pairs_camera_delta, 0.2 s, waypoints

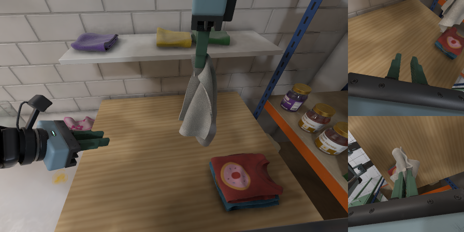R 56 -120 328, 0 71 70, 11 -70 70, 5. L -192 59 401, 58 3 81, 70 49 -52, 22. Base. Head -6 45. Camera 1393, 0 -71 -70

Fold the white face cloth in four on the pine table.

R: position x=-2 y=-1 z=+1 rotation rx=+0.5 ry=+5.7 rz=+5.6 grip=-5 | L: position x=+6 y=-3 z=+2 rotation rx=+1.5 ry=+2.3 rz=-0.1 | base forward=+0 left=+0 turn_left=+0.0
